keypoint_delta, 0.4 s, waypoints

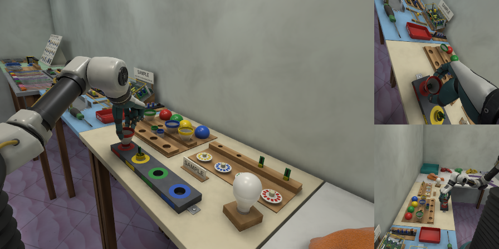R -176 294 632, -3 100 3, 17 -3 99, 48, tips 15 14 124, 24 78 125, 6 77 126, -10 42 56, -22 42 51. Base. Camera 372, 2 39 92, 100 -4 0

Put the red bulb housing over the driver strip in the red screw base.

R494503508512498504506502475t500515498i499493499m500492498r500500500l500500500 B500500500
